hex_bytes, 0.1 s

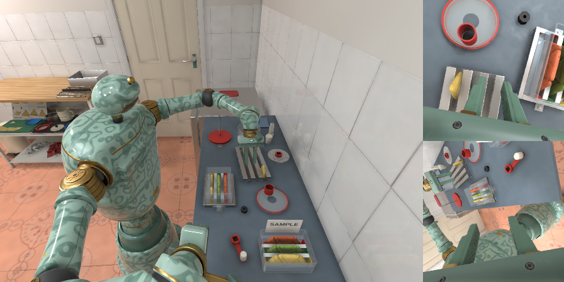R -40 483 261, 12 71 70, -14 71 -69, 46. L 157 670 739, 2 93 -38, -100 0 -4, 25. Base. Camera 790, -2 59 80, 100 4 0

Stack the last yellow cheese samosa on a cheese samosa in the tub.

8008008008008008009497706FC7FA8028887ECC56800800800
